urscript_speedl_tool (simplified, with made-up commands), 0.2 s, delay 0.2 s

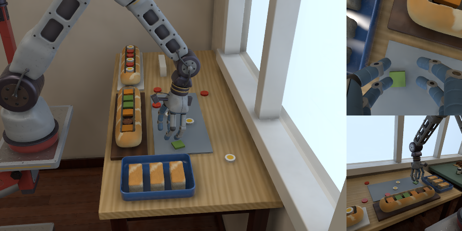R -15 713 1024, -23 97 -9, -38 0 92, 41, tips 18 -29 147, 18 28 146, -18 28 146, -18 -28 147. Base. Camera 779, 0 54 84, 100 0 0

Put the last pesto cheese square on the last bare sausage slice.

speedl(in_tool([-0.010, -0.012, 0.026, 0.00, 0.00, 0.00]), a=5)
rq_move(171)
set_thumb([0.000, 0.000, 0.000])
set_index([0.000, 0.000, 0.000])
set_middle([0.000, 0.000, 0.000])
set_ring([0.000, 0.000, 0.000])
set_base([0.000, 0.000, 0.00])
